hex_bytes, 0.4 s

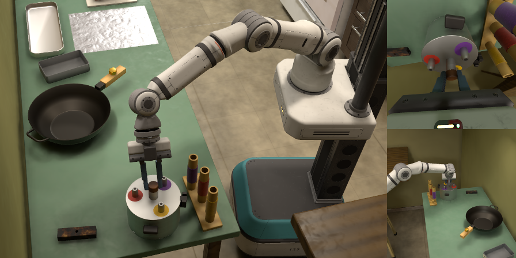R -58 1096 830, 12 81 -57, 98 -3 17, 26. Camera 1250, 3 72 69, 100 -5 0

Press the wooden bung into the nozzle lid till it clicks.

7F98007F6800800800941
